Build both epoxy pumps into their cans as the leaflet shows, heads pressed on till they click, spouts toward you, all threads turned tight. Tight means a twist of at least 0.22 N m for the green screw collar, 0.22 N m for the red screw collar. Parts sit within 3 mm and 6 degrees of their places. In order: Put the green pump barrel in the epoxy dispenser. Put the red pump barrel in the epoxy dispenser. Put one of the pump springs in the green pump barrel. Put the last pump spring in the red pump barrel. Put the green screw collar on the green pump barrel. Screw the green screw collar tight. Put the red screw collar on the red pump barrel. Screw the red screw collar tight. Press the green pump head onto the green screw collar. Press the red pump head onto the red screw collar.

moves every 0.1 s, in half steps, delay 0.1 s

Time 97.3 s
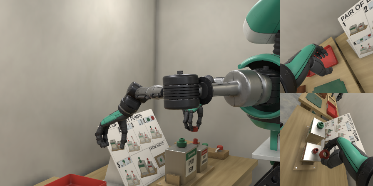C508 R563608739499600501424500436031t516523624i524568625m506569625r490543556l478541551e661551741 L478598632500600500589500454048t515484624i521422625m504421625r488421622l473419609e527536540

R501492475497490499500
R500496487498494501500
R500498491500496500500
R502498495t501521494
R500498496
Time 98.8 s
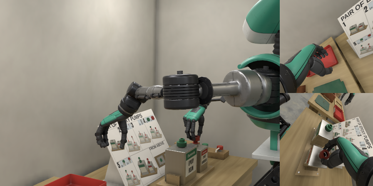C508 R564618733500600500430500428031t515523624i524568625m506569625r490543556l478541551e660555741 L478598632500600500589500454048t515484624i521422625m504421625r488421622l473419609e527536540

R500520500500504500500
R500510500501538502500
R502504499502574499500
R502502499502586499500
R502502499501582502500
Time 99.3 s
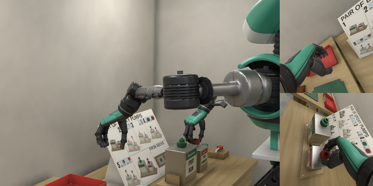C508 R564621733501600501410501456031t514522624i524567625m506569625r490543556l478541551e664553740 L478598632500600500589500454048t515484624i521422625m504421625r488421622l473419609e527536540

R502502499499578503500
R501502497498576501500
R501502497500576500500
R501502497502578499500
R501502497500590500500
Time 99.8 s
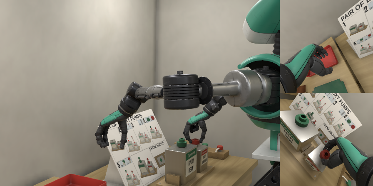C508 R564621733500600500403500525031t513523624i524567625m506569625r490543556l478541551e669550740 L478598632500600500589500454048t515484624i521422625m504421625r488421622l473419609e527536540

R501500497501604502500
R499500498503612501500t505520495
R499500498502614499500t505518496i498491498m500490497
R499500498500614500500t502508499i499496499m500495499e405580483
R501498497500612500500t499500500i500500499m500501500
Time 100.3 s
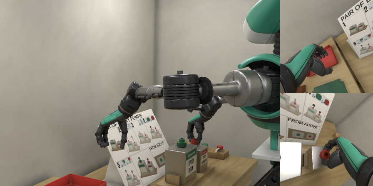C508 R564621733500600500465500594031t514523624i524568625m506569625r490543556l478541551e656565738 L478598632500600500589500454048t515484624i521422625m504421625r488421622l473419609e527536540

R500498496502580499500t499499500i500501500
R500500496502538499500t499499500i500501500m500502500
Rt500497500i500501500m500501500
Rt500497500i500502500m500501500
R502498499499498498500
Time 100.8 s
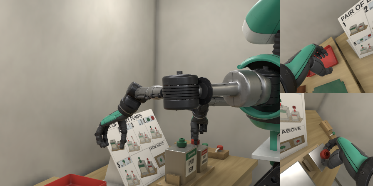C508 R564621733499600500511500599037t512521624i525571625m506573626r490543556l478541551e643575734 L478598632500600500589500454048t515484624i521422625m504421625r488421622l473419609e527537540

R500498500499468498500i499501500m500501499
R500500500500426500500
R502500499500398500500m500500499
R502498499500390500500t501500500i500501500r500499502l500499501
R502498499498388501500t502500500r500497503l501497503
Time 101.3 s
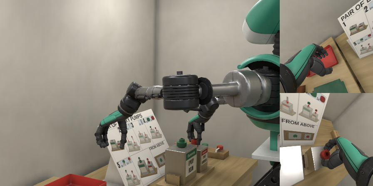C508 R564622733501600500457500590040t512519624i524573625m506574625r490543556l478541551e653568738 L478598632501600500589500454048t515484624i521422625m504421625r488421622l473419609e527537540

R502498499498388501500i500501500r500498506l500498505
R502498499498398501500i500501500r500499504l500499503
R500498500498412501500r500500503l500500502
R499498503498420501500r500500502l501500502
R499498503498422501500r500500502
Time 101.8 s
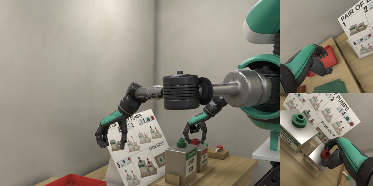C508 R564622732501600501402501520040t514519624i524574625m506574625r490540562l478539556e669551740 L478598632500600500589500454048t515484624i521422625m504421625r488421622l473419609e527537540

R499498503498424501500t501500500r500500502
R499500503498424501500r500500502l500500502
R499498503498418501500r500500502
R499498498498412501500r500500502l500500502e457526507
R499498498498404501500
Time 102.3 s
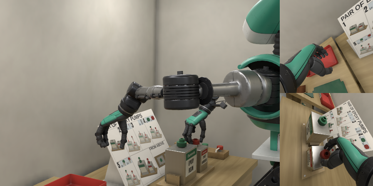C508 R564621733501600501413501450040t515519624i524574625m506574625r490540565l479539559e666553740 L478598632500600500589500454048t515484624i521422625m504421625r488421622l473419609e527537540

R500498500498394501500
R499500498499390498500
R499500498499390498500
R500500500499390498500
R500500500501388497500m500501500e404506489
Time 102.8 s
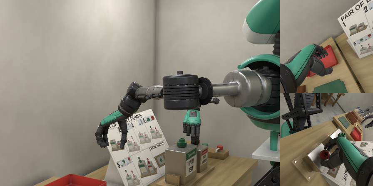C508 R564621733499600499492499400041t515519624i524574625m506574625r490540566l479539559e645563740 L478598632500600500589500454048t515484624i521422625m504421625r488421622l473419609e527537540

R500498500502388499500t500504500i500495500m500496500
R500498500502390499500t500500501e419490488
R501500502503428496500t500499500
R502500504503488496500i500495500m500496501
R502502504502544499500i499500500
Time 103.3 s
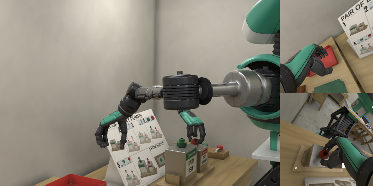C508 R564621733500600500567500426037t515519624i524571625m506571625r490540566l479539559e625563737 L478598632500600500589500454048t515484624i521422625m504421625r488421622l473419609e527537540

R501502502503582501500i500501500m500496500
R501502502503600501500t500506500i499497499m500498499e574496515
R501500502500606500500t501515498i499492498m500495497r500500498l500501498
R501500502501608502500t501522495i499488497m500491496r500500497l501500497
R500500500501608502500m500490496
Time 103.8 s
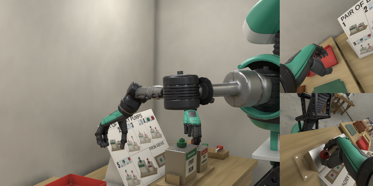C508 R564622733501600500495500400032t515522624i523569625m506570625r490541565l479539558e639562740 L478598632500600500589500454048t515484624i521422625m504421625r488421622l473419609e527537540

R500498500501606502500t502520495i499488497m500489496r500500497l501501498
R500498500501606502500r500500497l501500498
R500498500502602504500l500500498
R500498500502594504500r500500497l500500498
R500498500501586502500
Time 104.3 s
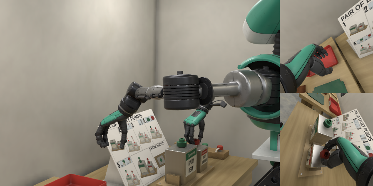C508 R564622733501600500415501447031t515523624i524568625m507569625r491540560l479539555e662555741 L478598632500600500589500454048t515484624i521422625m504421625r488421622l473419609e527537540

R502498499501580502500r499501497l500501498
R502496499501574502500
R501496497501574502500
R501498497501578502500t504520495r500501498l500501498
R501496497503580501500
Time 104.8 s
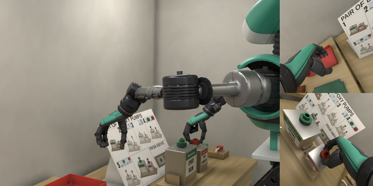C508 R564622733501600500401501516031t514523624i524568625m507569625r490541557l478541552e669550740 L478598632501600500589500454048t515484624i521422625m504421625r488421622l473419609e527537540

R499496498502588499500
R499496498502598499500r500502499e453550503
R499494498503604501500
R499494498503606501500t503519496i498489498m499489497
R499494498503608501500t502509498i499495499m499495499r500499500
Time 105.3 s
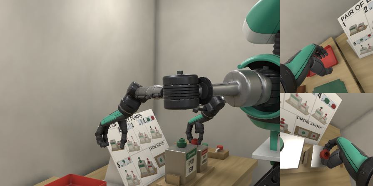C508 R564622733500600499448500585031t515523624i524568625m507569625r490543555l478541551e660560740 L478598632500600500589500454048t515484624i521422625m504421625r488421622l473419609e527536540

R499494498502608499500t500501500i500501500m500501500
R498494496502552499500t500499500
R498496496501466497500t500499500i500502500m501502500e523476511
R504498498501408497500t500498500i500502500m500501499
R505500497499392498500t500497500i500503500m500502500
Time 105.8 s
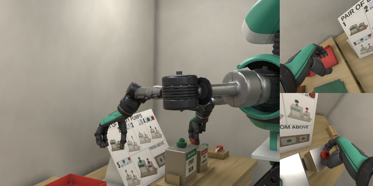C508 R563622733500600500478500597035t515520624i524570625m507572626r490542556l478541551e648570737 L478598632501600500589500454048t515484624i521422625m504421625r488421622l473419609e527536540

R504500498499388498500
R502500499499388498500t500499500i500502500m500502500r500499502l500499501
R502500499497396499500i500502500r500499503l500499503
R502500499498410501500t500501500r500499507l501497504
R500498500498418501500r500499506l501499506
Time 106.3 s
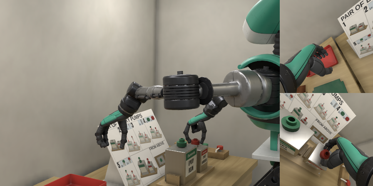C508 R564622733501600500407501536040t515519624i524574625m507574625r490541558l478540553e667553740 L478598632500600500589500454048t515484624i521422625m504421625r488421622l473419609e527537540

R501500502498422501500l500500504
R499500503498426501500i499500500r500500502l500500503
R499498503498426501500r500500502l500500502
R498500501498420501500
R500500500498412501500r500500502l501500502
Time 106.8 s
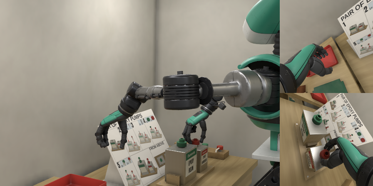C508 R564622733501600500405501467040t515519624i523574625m507574625r490540564l478539558e667551740 L478598632500600500589500454048t515484624i521422625m504421625r488421622l473419609e527537540

R499500498498406501500
R499498498500398500500e425540505
R499498498500392500500
R500498500499388498500
R500500500499388498500e395520495
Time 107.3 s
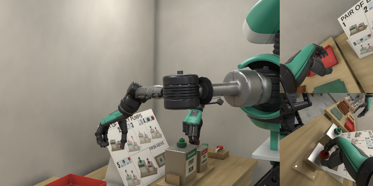C508 R564621733499600500468500405040t515519624i523574625m507575625r490540566l479539560e651560741 L478598632500600500589500454048t515484624i521422625m504421625r488421622l473419609e527536540

R500500500501390497500
R500500500501390497500t500505500i500495500m500495500
R500500500501388497500e420492485
R501498502502410499500t500505500i500495500m500495500e441480493
R500498500504452498500t499499500i501500500m500495500
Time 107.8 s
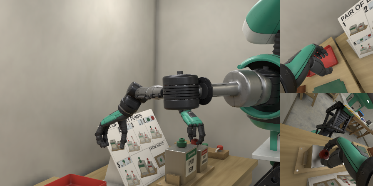C508 R564621733499600499563499422034t516521625i523571626m507571625r490540566l479539560e627563738 L478598632500600500589500454048t515484624i521422625m504421625r488421622l473419609e527537540

Rt499507499i500496499m500497499l500500499
R501500502502498499500t500515496i499492498m499493497r500500497l500500497
Rt500518496
Rt500516497
Rt500515497i499492499m500492498r500500497l501500497
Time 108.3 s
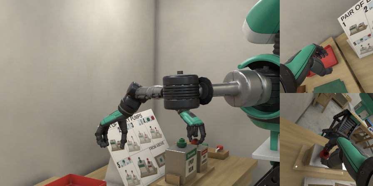C508 R564622733500600500572500431032t516523624i524570625m506570625r490540563l479539557e623561737 L478598632500600500589500454048t515484624i521422625m504421625r488421622l473419609e527536540

R500498500500502500500t501516496i499491498
R500500500500514500500r500500497
R500502500500532500500t501517496m500491497r499500497l500500498
R500504500501562502500l500500498
R502504499501590502500t501518496i499490498m500490497r500501497l500501498e562500514
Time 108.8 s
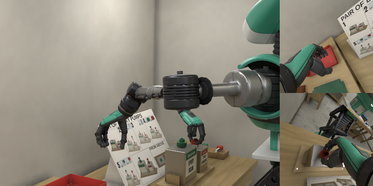C508 R564622733500600500560500420032t515523624i524569625m506570625r490540559l479539554e625561737 L478598632500600500589500454048t515484624i521422625m504421625r488421622l473419609e527536540

R502502499501604502500t502521494i499489497r500501498l500501498
R500502500500606500500t502522494m500490496
R500502500500606500500r500501499l500501499
R500502500501608502500e598472506
R502502499501608502500
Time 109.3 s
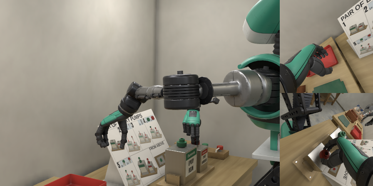C508 R564622733501600500470501405031t515523624i524569625m507569625r490541557l478541552e645560741 L478598632500600500589500454048t515484624i521422625m504421625r488421622l473419609e527536540

R502502499501606502500i498490498m499490497r499501499l500501499
R500502500501596502500
R502502499501588502500
R502502499501582502500
R501502497501576502500
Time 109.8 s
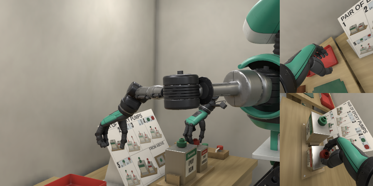C508 R564622733501600500407501464031t515523624i524569625m506570625r490542556l478542551e665551741 L478598632500600500589500454048t515484624i521422625m504421625r488421622l473419609e527536540

R499500498501574502500t504522494r500501500
R499500498500574500500
R499500498500578500500
R499500498502582499500
R499500498502592499500
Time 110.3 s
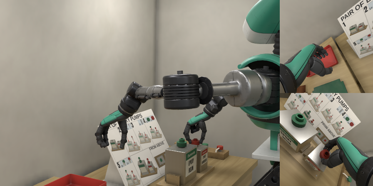C508 R564622733500600500405500532031t515523624i524569625m506570625r490543556l478542551e668549740 L478598632500600500589500454048t515484624i521422625m504421625r488421622l473419609e527536540

R499500498502600499500
R497498499503606501500
R497498499502608499500t504518495i499491497m500491497
R497498499502608499500t502508499i499496499m500496499
R497498499502602499500t500499500i500501500m500501500
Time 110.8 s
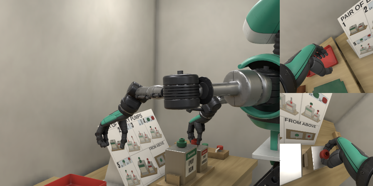C508 R564622733499600500469500595031t515523624i524569625m506570625r490543556l478542551e655563739 L478598632500600500589500454048t515484624i521422625m504421625r488421622l473419609e527536540

R499498498501536497500
R499498498501452497500t501499500i500502500m500502500
R502500499501404497500t500498500i500502500m500502500
R506500499499390498500t500497500i500504500m500503500
R504500500499388498500i500503500
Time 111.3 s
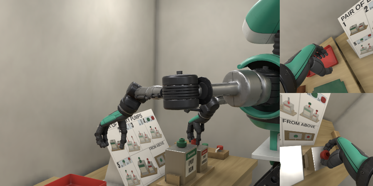C508 R563622733500600500455500589037t515520625i524572625m506573625r490543556l478542551e653566739 L478598632500600500589500454048t515484624i521422625m504421625r488421622l473419609e527536540

R502498499499390498500m500501500r500499504l500499503
R502500499497400499500i500501500
R501500502498412501500t500501500r500498507l501498506
R501500502498418501500l500499503
R501498502498422501500r500501503l501498503
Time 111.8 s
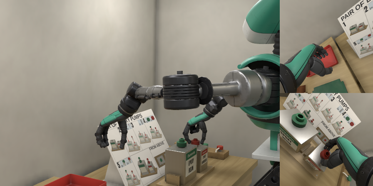C508 R564622733501600501402501519041t515519624i524574625m506575625r490541562l478540555e668550740 L478598632500600500589500454048t515484624i521422625m504421625r488421622l473419609e527536540

R499498503498426501500r500500502l501499503
R499500503500426500500r500500502
R499500503500420500500
R498500501498412501500r500499501l500500501e455526508
R497498499497404499500r500499501
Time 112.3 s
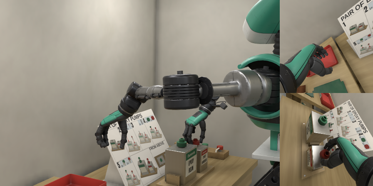C508 R564622733501600501413501450040t515520624i524574625m506575625r490541565l479539559e665552740 L478598632500600500589500454048t515484624i521422625m504421625r488421622l473419609e527536540

R499498498499396498500
R500498500499390498500
R500498500497388499500
R500500500499388498500e399518493
R500500500501390497500t500501500m500499500
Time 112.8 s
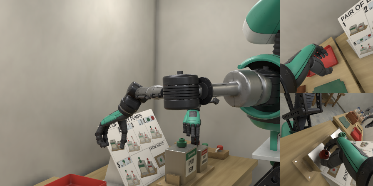C508 R564622733499600499493499400040t515520624i524574625m506575625r490540566l479539559e645561741 L478598632500600500589500454048t515484624i521422625m504421625r488421622l473419609e527537540

R500498500502390499500t500505500i500495500m500495500
R500500500502390499500m500495500e422490486
R501502502501428497500t500505500i500495500m500495500
R500502500501486497500t499500500i500499500e487488500
R503504501502542499500t500508498i499495499m500496498r500500499
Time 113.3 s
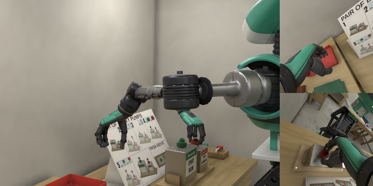C508 R564622733500600499567500426034t515522625i524571626m506570626r490540566l479539559e624561737 L478598632500600500589500454048t515484624i521422625m504421625r488421622l473419609e527536540

R503504501503582501500t501517496i499492498m500493497r500500497l501501498
R503502501502602499500t503521495i499490498m500491497
R503502501500606500500t504522494i499490497m500491497r500500497l501501497
R503502501500608500500r500500497
R504500498501608502500l500500498
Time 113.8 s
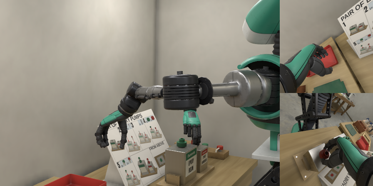C508 R563622733500600500495500400031t514523624i524570625m506569625r490540563l479540557e638561740 L478598632500600500589500454048t515484624i521422625m504421625r488421622l473419609e527537540

R504500498501608502500r500500497l500500498
R504500498501608502500
R503500496501600502500t505522494r500501497l500501498
R503500496501590502500
R503500496500584500500t505521494r500501498l500501498
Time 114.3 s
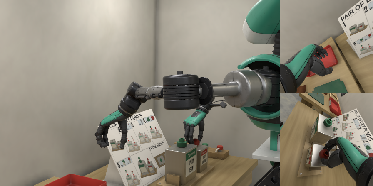C508 R564622734501600501416501446031t514524624i524570625m506569625r490541559l479540554e661554741 L478598632500600500589500454048t515484624i521422625m504421625r488421622l473419609e527537540

R502500495500580500500
R502500495501576502500t505521494i498489498r500501498l500501498
R501498493501574502500
R499498494501576502500
R497498495501580502500r499502499
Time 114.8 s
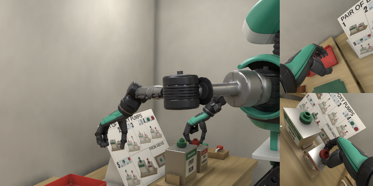C508 R564623734501600500401501514031t515524624i523571625m506570625r490542556l478542551e669549740 L478598632500600500589500454048t515484624i521422625m504421625r488421622l473419609e527537540

R497498495501588502500
R497498495501598502500
R496496495503604501500e435558503
R494496496503606501500
R494496496503608501500t502511498i499494499m500495499
